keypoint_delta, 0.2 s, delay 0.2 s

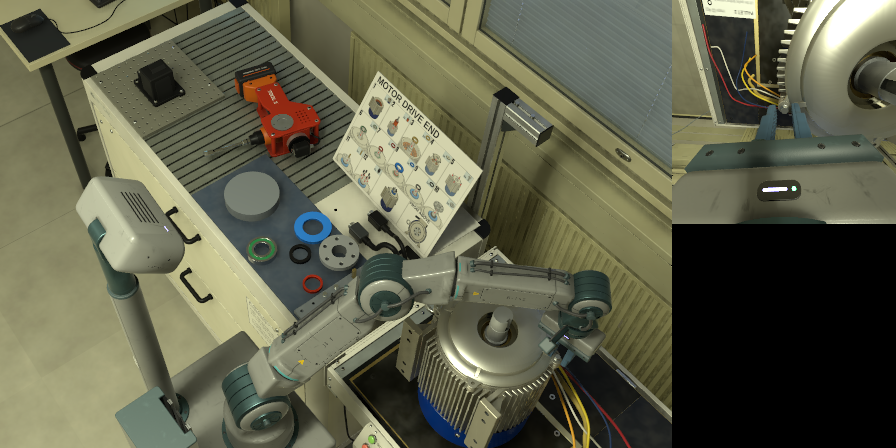R 464 1445 742, 0 100 -1, -73 1 68, 21. Base. Camera 1798, 1 81 59, 100 -2 0

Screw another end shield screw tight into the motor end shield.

R498501500516500537484499464 B500500501
